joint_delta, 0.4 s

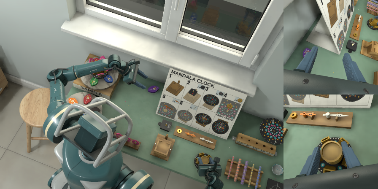R joints 5 51 -9 96 -96 51 -46, 501 -319 45, 56 53 -64, 69 -72 1, 46. L joints 51 53 -45 102 -92 58 -22, 543 175 204, 42 -64 -64, -83 -56 1, 56. Torso joints 364. Base. Camera -239 -404 1759, 40 30 -87, 68 -73 7

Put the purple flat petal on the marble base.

R506516504523502512525488 L482485485483447461537506 B500500500
